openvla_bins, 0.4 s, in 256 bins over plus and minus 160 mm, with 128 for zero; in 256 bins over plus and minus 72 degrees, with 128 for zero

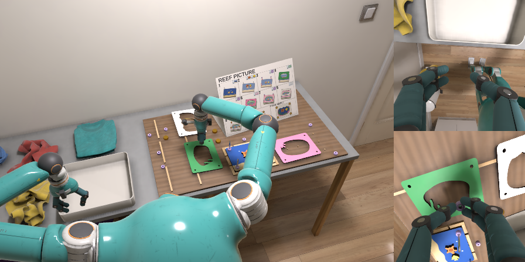R 22 40 1485, 3 67 74, -1 -74 67, 7, tips 0 -13 145, 12 10 147, -12 11 146. L -443 267 1158, 4 71 71, 96 -21 16, 38, tips 0 28 145, 12 -27 147, -12 -27 147. Base. Camera 1174, -4 -71 -71

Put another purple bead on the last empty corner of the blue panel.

203 110 122 128 128 128 0 128 128 128 128 128 128 128 128 128 128 128 128 128 128 128 78 128 128 128 128 128 128 128 128 128 128 128 128
